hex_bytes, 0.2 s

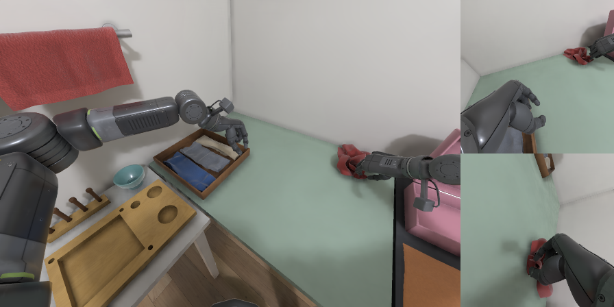R 475 446 365, 31 87 38, -76 -1 65, 6, tips 15 31 125, 16 62 126, 6 44 74, -10 40 66, -22 39 59. L 29 338 407, 35 91 -23, -56 0 -83, 13, tips 15 -28 124, 15 -66 125, 7 -44 74, -10 -41 66, -21 -39 60. Base. Head 12 32. Camera 1261, -2 66 75, 100 4 0

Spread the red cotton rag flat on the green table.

80280782C800800800EE5800800800800800800800800800800800800800800800800800800800800800DE3800800800800800800800800800800800800800800800800800800800800
